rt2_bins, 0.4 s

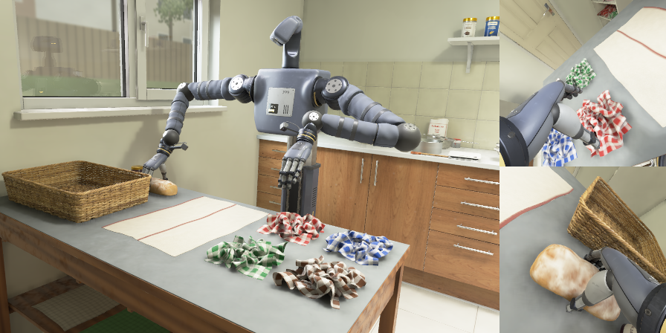R 407 -427 32, -1 0 -100, 100 -1 -1, 87, tips 15 -8 124, 21 94 125, 4 94 125, -13 93 121, -27 90 109. L 402 219 162, 0 0 -100, -100 1 0, 96, tips 15 12 123, 21 -106 124, 4 -106 125, -13 -107 122, -28 -104 102. Base. Camera 1492 786 463, -81 -55 -21, -56 82 4

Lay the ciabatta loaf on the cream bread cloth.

0 129 132 149 128 128 129 63 128 129 129 128 127 128 128 128 128 128 128 128 128 128 128 128 128 128 128 128 128 0 128 128 128 128 128 128 128 128 128 128 128 128 128 128 128 128 128 128
